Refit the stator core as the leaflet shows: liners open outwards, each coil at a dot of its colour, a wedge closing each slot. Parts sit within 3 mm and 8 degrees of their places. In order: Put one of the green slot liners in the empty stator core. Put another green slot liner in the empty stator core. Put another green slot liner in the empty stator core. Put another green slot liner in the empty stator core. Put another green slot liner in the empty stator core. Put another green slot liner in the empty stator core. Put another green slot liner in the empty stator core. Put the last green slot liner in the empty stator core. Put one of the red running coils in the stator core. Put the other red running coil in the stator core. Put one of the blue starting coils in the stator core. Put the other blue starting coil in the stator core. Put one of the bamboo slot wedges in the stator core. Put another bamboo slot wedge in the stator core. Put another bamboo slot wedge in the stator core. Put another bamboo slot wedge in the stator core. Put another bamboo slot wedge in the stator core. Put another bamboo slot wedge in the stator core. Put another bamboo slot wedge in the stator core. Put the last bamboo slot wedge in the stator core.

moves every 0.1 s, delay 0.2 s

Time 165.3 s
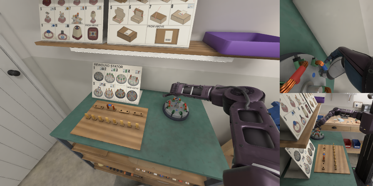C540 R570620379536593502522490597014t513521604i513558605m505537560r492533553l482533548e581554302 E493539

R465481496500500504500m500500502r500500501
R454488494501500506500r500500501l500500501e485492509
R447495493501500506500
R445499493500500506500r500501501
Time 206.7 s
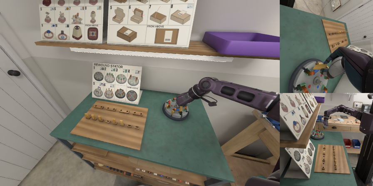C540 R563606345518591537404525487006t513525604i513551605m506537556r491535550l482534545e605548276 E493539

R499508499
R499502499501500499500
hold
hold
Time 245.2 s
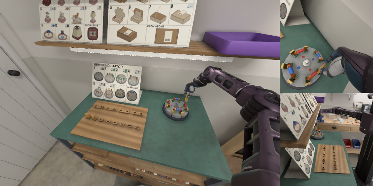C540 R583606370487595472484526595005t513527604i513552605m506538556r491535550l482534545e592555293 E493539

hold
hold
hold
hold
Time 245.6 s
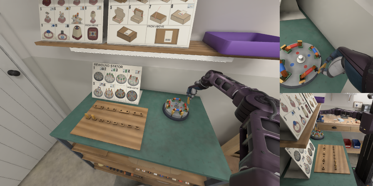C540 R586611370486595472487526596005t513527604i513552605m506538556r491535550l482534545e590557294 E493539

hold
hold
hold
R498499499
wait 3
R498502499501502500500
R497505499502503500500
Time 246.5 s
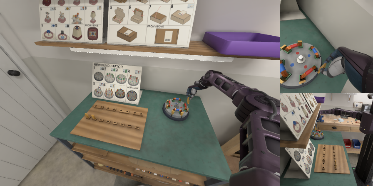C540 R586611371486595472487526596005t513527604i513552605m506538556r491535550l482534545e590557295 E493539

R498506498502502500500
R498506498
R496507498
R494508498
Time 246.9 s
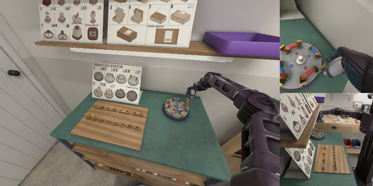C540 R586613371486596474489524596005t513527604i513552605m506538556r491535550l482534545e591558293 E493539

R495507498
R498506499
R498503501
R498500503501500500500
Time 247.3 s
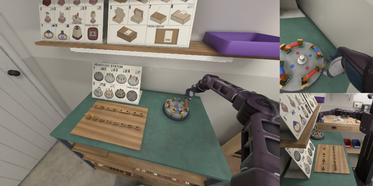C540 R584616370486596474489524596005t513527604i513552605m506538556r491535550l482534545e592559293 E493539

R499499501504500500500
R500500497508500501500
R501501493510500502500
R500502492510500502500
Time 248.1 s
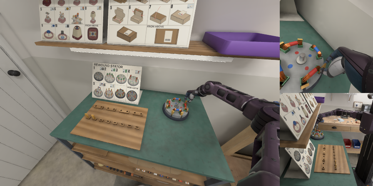C540 R584619369484598492489507599005t513527604i513553605m506538556r491535550l482534545e598561286 E493539

R500508496504500501500
R500507498
R499504499
hold
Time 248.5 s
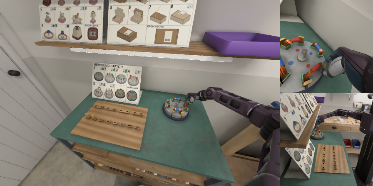C540 R585622368482598500489498599005t513527604i513553605m506538556r491535550l482534545e602562281 E493539

hold
Rt501504499i500496498
Rt500501500i500499500
Rt500499500i500501500
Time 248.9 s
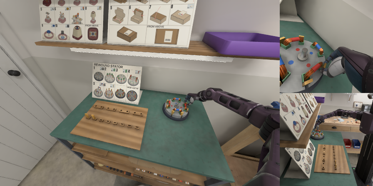C540 R585623368482598500489498599005t513527604i513552605m506538556r491535550l482534545e602563281 E493539

Rt500497500i500503500
Rt500496500i500504500
hold
Rm500499502r500500502l500500501
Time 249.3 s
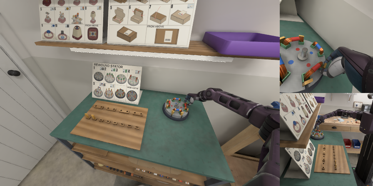C540 R585623368482598500489498599009t513525604i513555605m506538556r491535550l482534545e602563281 E493539

Rt500498500m500499504r500498503l500499503
R499498499t499499500m500500504l500499503
R499492499m500500504r500499503l501499503
R497484499m500500502
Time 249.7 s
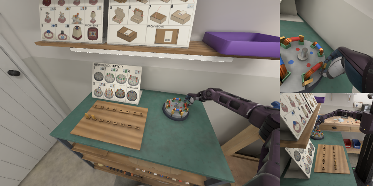C540 R585623368482598500489498599012t513522604i513557605m506536558r491534552l482533547e602563281 E493539

R488476497500498499500m500500502
R475473496500495498500r500501501l500500501e502486498
R459480494501491496500e499488502
R448489492501489495500e496492507
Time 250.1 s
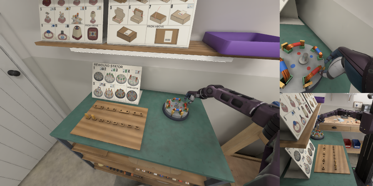C540 R582616367483599499487498599013t512522604i513557605m506537562r491533554l482533549e602561280 E493539

R442497491501488495500e493496510
R442499491501487495500e490497514
R441500491501487495500e487497517
R442500491501488496500e485497518
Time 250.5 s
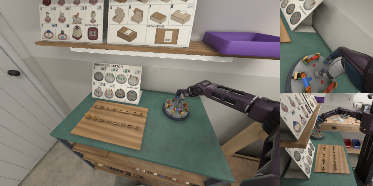C540 R562612365490599499472498596013t512522604i513557605m506537562r491534555l482533550e601557282 E493539

R441500490502488496500
R442500490502487495500
R442500490503487495500
R442499491503488496500
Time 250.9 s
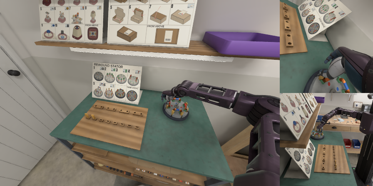C540 R538612361497600500455499589013t512522604i513557605m506537562r491534555l482533550e595556290 E493539

R442500491503488496500e471497523
R442500490503488496500e466495524
R442500490503487496500
R442500490503487496500
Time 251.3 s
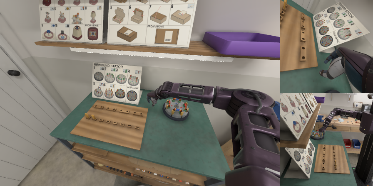C540 R515613358503600504440499580013t512522604i513557605m506537562r491534555l482533550e584556300 E493539

R442500490504488496500
R442500490504488496500
R442500490504488497500e455500515
R442500490504487497500e454498512
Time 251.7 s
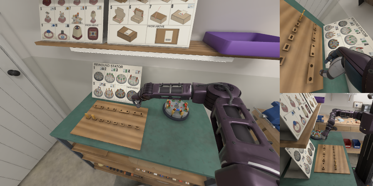C540 R492613354508599509427500568013t512522604i513557605m506537562r491534555l482533550e569555308 E493539

R443500490505487497500e453498509
R443500490505488497500
R443499490505488498500
R443499489505488498500
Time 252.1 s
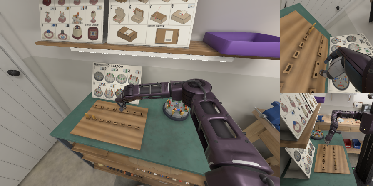C540 R469613351511598517416500554013t512522604i513557605m506537562r491534555l482533550e549554314 E493539

R443500489505487498500
R443501489505488498500
R442501490505488498500e450513488
R445501490505488499500e453523485
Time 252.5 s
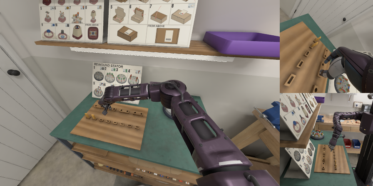C540 R446613348511596525408500539013t512522604i513557605m506537562r491534555l482533550e529556314 E493539

R455503492505490499500e460526484
R468505494504493499500e471520485
R482503497503496500500
R494501498
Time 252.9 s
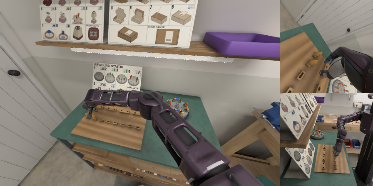C540 R425614344509594532403501524013t512522604i513557605m506537562r491534555l482533550e510564309 E493539

R500500499
hold
hold
hold
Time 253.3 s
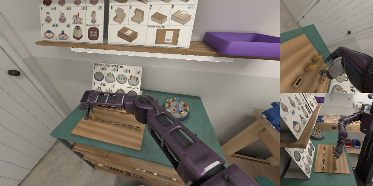C540 R422615344508594534402500522013t512522604i513557605m506537562r491534555l482533550e505567306 E493539

hold
hold
R501500499
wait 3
R500508498
R500517498
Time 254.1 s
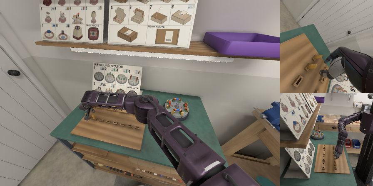C540 R423615344508594534402500522013t512522604i513557605m506537562r491534555l482533550e506567306 E493539

R500520498
R501518499
R500515499
R500512499
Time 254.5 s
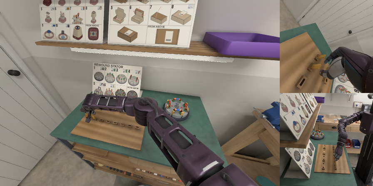C540 R423621344508594534402500522013t512522604i513557605m506537562r491534555l482533550e505570306 E493539

R500506499
hold
hold
hold
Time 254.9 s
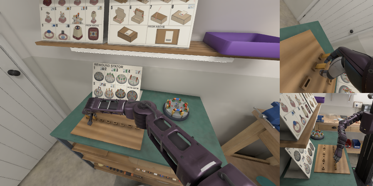C540 R423626344508594534402500522013t512522604i513557605m506537562r491534555l482533550e505573305 E493539

hold
Rt500505500i500495500
hold
Ri500495500
Rt500503499i500496499
Rt501505499i501493498m500500498r500500498l500500498
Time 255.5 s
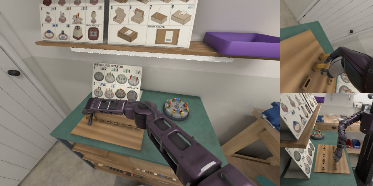C540 R423626344508594534402500522007t512525604i513554606m506537562r491534555l482533550e505573305 E493539

Rm500500497l501500498
R500495499t501506499r500500498
R500488499m500500497r500500498l501500498
R500479499t500506498r500500498
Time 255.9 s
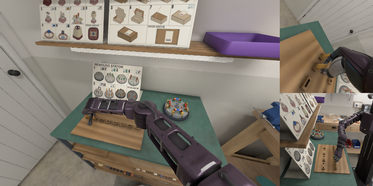C540 R423626344508594534402500522006t513526604i513552605m506537560r492534553l482533548e505573305 E493539

R500469499m500500497r500500498l500500498
R509465501
R525467505499502499500
R541476510499503498500
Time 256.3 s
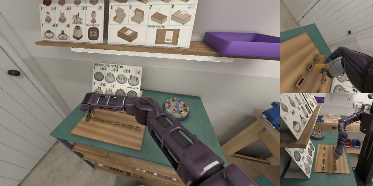C540 R423616344508594534402500522005t513526604i513552605m506537557r492534551l482533546e506569306 E493539

R550487512499504497500r500501499l500501499
R554495513499504497500
R555498513498505497500
R555498513498505497500e546494506
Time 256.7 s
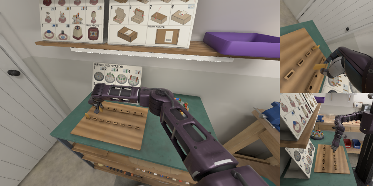C540 R439608348511594533404503526005t512526604i513552605m506537556r492534550l482533545e519563312 E493539

R555499513499505497500e545494503
R555498513499504497500e545495500
R554498513499504497500e541495498
R554498513498504497500
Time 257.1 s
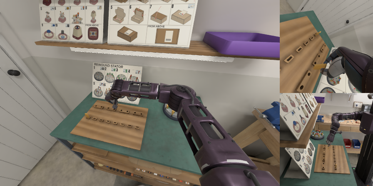C540 R462607354517594531406506532005t512526604i513552605m506537556r492535550l482534545e539561314 E493539

R554499513498505497500
R554498513499505497500
R553498513499504497500
R553498513499504497500
